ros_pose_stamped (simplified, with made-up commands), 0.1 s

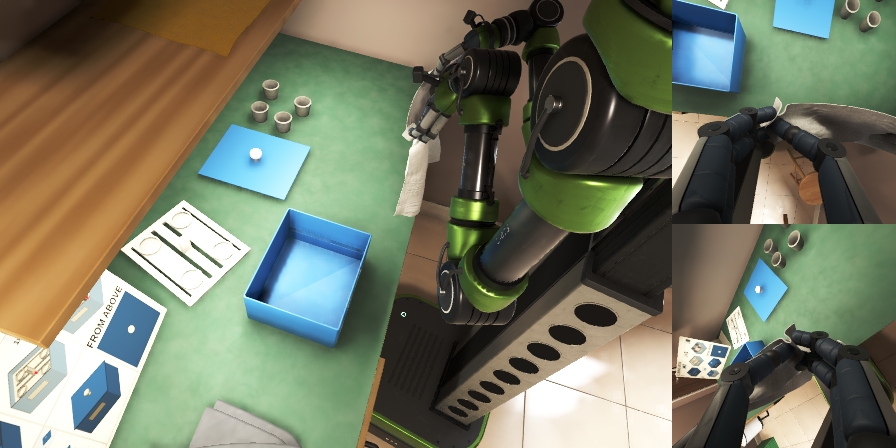R 333 -286 335, 59 29 -76, -38 -72 -57, 0, tips 0 4 142, 12 16 145, -12 14 145. L 301 -90 336, 33 0 -95, 23 -97 8, 0, tips 0 -6 140, 12 -16 145, -12 -16 145. Base. Camera 183 618 934, 21 -54 -81, -88 -47 9
right_pose: {position: {x: 0.3329, y: -0.2860, z: 0.3352}, orientation: {x: -0.894, y: 0.281, z: -0.251, w: 0.242}}
right_gripper: {position: 0.0000}
right_thumb: {thumb_x: 0.0000, thumb_y: 0.0035, thumb_z: 0.1415}
right_index: {index_x: 0.0115, index_y: 0.0163, index_z: 0.1445}
right_middle: {middle_x: -0.0115, middle_y: 0.0136, middle_z: 0.1452}
left_pose: {position: {x: 0.3013, y: -0.0904, z: 0.3360}, orientation: {x: 0.979, y: 0.120, z: 0.164, w: 0.022}}
left_gripper: {position: 0.0000}
left_thumb: {thumb_x: 0.0000, thumb_y: -0.0057, thumb_z: 0.1402}
left_index: {index_x: 0.0115, index_y: -0.0164, index_z: 0.1445}
left_middle: {middle_x: -0.0115, middle_y: -0.0162, middle_z: 0.1449}
base: {forward: 0.0000, left: 0.0000, turn_left: 0.000}

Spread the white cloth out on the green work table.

right_pose: {position: {x: 0.3122, y: -0.2871, z: 0.3507}, orientation: {x: -0.868, y: 0.320, z: -0.277, w: 0.260}}
right_thumb: {thumb_x: 0.0000, thumb_y: 0.0200, thumb_z: 0.1301}
right_index: {index_x: 0.0115, index_y: 0.0009, index_z: 0.1387}
right_middle: {middle_x: -0.0115, middle_y: -0.0040, middle_z: 0.1379}
left_pose: {position: {x: 0.2759, y: -0.0922, z: 0.3516}, orientation: {x: 0.979, y: 0.100, z: 0.175, w: 0.017}}
left_gripper: {position: 0.0002}
left_thumb: {thumb_x: 0.0000, thumb_y: -0.0206, thumb_z: 0.1302}
left_index: {index_x: 0.0115, index_y: -0.0021, index_z: 0.1392}
left_middle: {middle_x: -0.0115, middle_y: -0.0019, middle_z: 0.1396}
base: {forward: -0.0001, left: 0.0001, turn_left: 0.000}
